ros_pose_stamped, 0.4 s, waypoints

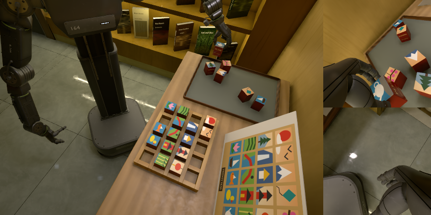R 179 -331 550, -40 68 -61, 43 -45 -78, 81, tips 13 -10 103, 18 89 104, 3 90 105, -11 90 102, -24 88 86. L 214 615 997, 0 0 -100, -74 -67 0, 39, tips 13 -13 105, 20 -65 106, 5 -65 105, -8 -34 51, -18 -33 46. Base. Camera 888 -24 1608, -53 25 -81, 37 93 4
right_pose: {position: {x: 0.1790, y: -0.3311, z: 0.5495}, orientation: {x: -0.848, y: -0.296, z: 0.086, w: 0.432}}
right_gripper: {position: 0.0806}
right_thumb: {thumb_x: 0.0125, thumb_y: -0.0104, thumb_z: 0.1033}
right_index: {index_x: 0.0177, index_y: 0.0890, index_z: 0.1043}
right_middle: {middle_x: 0.0033, middle_y: 0.0897, middle_z: 0.1053}
right_ring: {ring_x: -0.0105, ring_y: 0.0899, ring_z: 0.1022}
right_little: {little_x: -0.0237, little_y: 0.0879, little_z: 0.0857}
left_pose: {position: {x: 0.2144, y: 0.6147, z: 0.9975}, orientation: {x: 0.913, y: -0.407, z: -0.001, w: 0.001}}
left_gripper: {position: 0.0390}
left_thumb: {thumb_x: 0.0127, thumb_y: -0.0132, thumb_z: 0.1046}
left_index: {index_x: 0.0196, index_y: -0.0648, index_z: 0.1055}
left_middle: {middle_x: 0.0049, middle_y: -0.0647, middle_z: 0.1055}
left_ring: {ring_x: -0.0082, ring_y: -0.0337, ring_z: 0.0512}
left_little: {little_x: -0.0178, little_y: -0.0332, little_z: 0.0460}
base: {forward: 0.0000, left: 0.0000, turn_left: 0.000}

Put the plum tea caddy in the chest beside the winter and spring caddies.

right_pose: {position: {x: 0.1789, y: -0.3309, z: 0.5496}, orientation: {x: -0.848, y: -0.295, z: 0.086, w: 0.432}}
right_thumb: {thumb_x: 0.0125, thumb_y: -0.0103, thumb_z: 0.1033}
right_index: {index_x: 0.0178, index_y: 0.0890, index_z: 0.1043}
right_ring: {ring_x: -0.0106, ring_y: 0.0899, ring_z: 0.1022}
left_pose: {position: {x: 0.2754, y: 0.5317, z: 1.0023}, orientation: {x: 0.860, y: -0.511, z: -0.002, w: 0.001}}
left_gripper: {position: 0.0245}
left_thumb: {thumb_x: 0.0138, thumb_y: -0.0313, thumb_z: 0.1013}
left_index: {index_x: 0.0189, index_y: -0.0554, index_z: 0.1042}
left_middle: {middle_x: 0.0046, middle_y: -0.0553, middle_z: 0.1033}
left_ring: {ring_x: -0.0082, ring_y: -0.0342, ring_z: 0.0485}
left_little: {little_x: -0.0177, little_y: -0.0335, little_z: 0.0437}
